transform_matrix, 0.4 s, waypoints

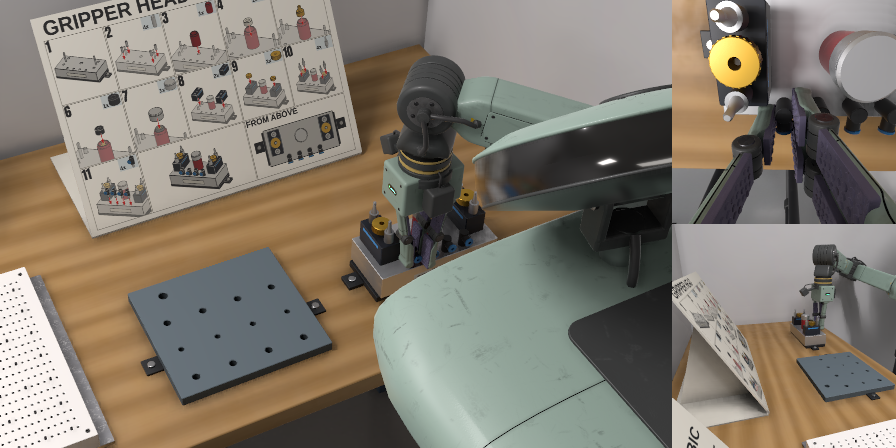R 575 -107 72, 0 0 -100, 0 -100 0, 11. Base. Camera -271 483 1070, 64 -36 -68, -47 -88 3
matrix: 1.000 0.005 -0.002 0.575 0.005 -1.000 0.001 -0.107 -0.002 -0.001 -1.000 0.072; gripper: 0.011
base: 0.000 0.000 0.000

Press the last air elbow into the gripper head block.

matrix: 1.000 0.005 -0.002 0.575 0.005 -1.000 0.001 -0.107 -0.002 -0.001 -1.000 0.065; gripper: 0.000
